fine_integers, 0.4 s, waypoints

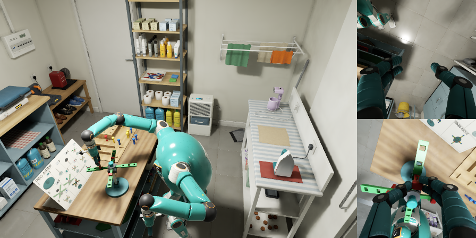R 543 -51 1108, -4 -3 -100, 9 -100 3, 16, tips 0 -17 146, 12 13 145, -12 18 147. L 295 465 1042, 1 1 -100, 16 99 1, 59, tips 0 39 145, 12 -37 146, -12 -37 146. Base. Camera 322 1119 2201, -23 -78 -58, -96 29 -2
54349,-5121,110779,31072,1385,-643,1568,0,-1745,14554,1151,1254,14539,-1151,1810,14677,29492,46513,104178,2534,31218,130,5925,0,3887,14544,1151,-3746,14631,-1152,-3749,14629,0,0,0

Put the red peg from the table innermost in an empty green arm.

54297,-5178,108172,31157,1392,-590,62,0,-1426,14451,1151,1216,14529,-1151,1218,14483,29490,46513,104178,2535,31220,130,5971,0,3909,14546,1152,-3777,14634,-1151,-3780,14633,-14,0,-1
